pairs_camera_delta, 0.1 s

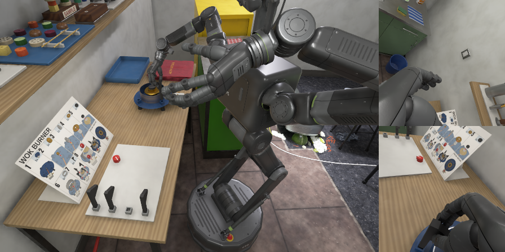R -183 -250 1332, 20 86 47, -78 43 -46, 8, tips 15 36 124, 24 59 126, 6 59 125, -10 43 56, -22 42 51. L -22 -114 446, -91 -12 39, 29 -87 40, 96, tips 15 12 123, 21 -106 124, 4 -106 125, -13 -107 122, -28 -104 102. Base. Camera 901, -1 -74 -68

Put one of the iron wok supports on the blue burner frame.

R: position x=+0 y=+0 z=-1 rotation rx=-0.3 ry=-0.2 rz=+0.2 grip=-8 thumb thumb_x=+4 thumb_y=+31 thumb_z=-16 index index_x=-3 index_y=-17 index_z=-7 middle middle_x=-1 middle_y=-16 middle_z=-8 ring ring_x=+0 ring_y=+0 ring_z=+0 little little_x=+0 little_y=+0 little_z=+0 | L: position x=+0 y=+0 z=+0 rotation rx=+0.1 ry=+0.0 rz=+0.0 | base forward=+0 left=+0 turn_left=+0.0
